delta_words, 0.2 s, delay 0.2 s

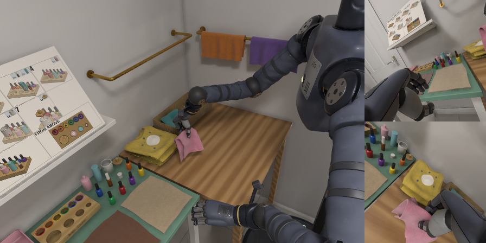R -44 704 891, 16 98 -10, -82 19 55, 7, tips 13 31 125, 19 54 127, 3 52 127, -13 49 123, -28 49 110. L 13 757 519, -44 84 32, 86 50 -12, 34, tips 15 -22 124, 21 -71 125, 4 -71 125, -12 -72 122, -28 -74 109. Base. Camera 858, -5 58 82, 100 8 0

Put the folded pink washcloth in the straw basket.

R right 1 up 10 away 3 tipaway 0 close 7t504527490i501484494m501491495r500498499l500500500 L open 1t500500500i500500500m500500500r500500500l500500500 B500500500
